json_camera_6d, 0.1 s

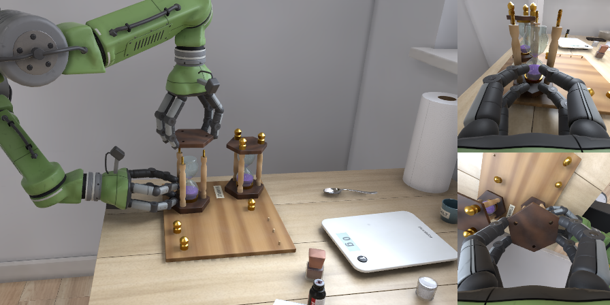R -80 -37 877, -3 91 40, -80 22 -56, 77, tips 19 -47 147, 18 46 147, -18 46 146, -18 -47 147. L -126 83 926, 94 7 32, 27 40 -88, 13, tips 18 15 146, 18 -15 146, -18 -14 147, -18 15 147. Base. Camera 506, 4 -91 -41
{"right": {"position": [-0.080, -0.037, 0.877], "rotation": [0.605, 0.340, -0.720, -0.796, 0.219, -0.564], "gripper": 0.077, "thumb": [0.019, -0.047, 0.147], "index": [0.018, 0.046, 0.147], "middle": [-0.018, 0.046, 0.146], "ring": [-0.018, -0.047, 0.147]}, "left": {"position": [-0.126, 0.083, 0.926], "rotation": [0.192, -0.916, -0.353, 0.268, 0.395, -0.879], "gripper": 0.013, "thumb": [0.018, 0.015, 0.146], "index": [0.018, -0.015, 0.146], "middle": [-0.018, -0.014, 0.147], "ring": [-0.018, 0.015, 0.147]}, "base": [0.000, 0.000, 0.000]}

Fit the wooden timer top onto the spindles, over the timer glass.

{"right": {"position": [-0.085, -0.025, 0.890], "rotation": [0.678, 0.323, -0.660, -0.734, 0.256, -0.629], "gripper": 0.062, "thumb": [0.019, -0.029, 0.146], "index": [0.018, 0.020, 0.144], "middle": [-0.018, 0.020, 0.144], "ring": [-0.018, -0.020, 0.143]}, "left": {"position": [-0.128, 0.090, 0.932], "rotation": [0.211, -0.914, -0.347, 0.271, 0.396, -0.877], "gripper": 0.014, "thumb": [0.018, 0.015, 0.146], "index": [0.018, -0.015, 0.147], "middle": [-0.018, -0.017, 0.147], "ring": [-0.018, 0.015, 0.147]}, "base": [0.000, 0.000, 0.000]}
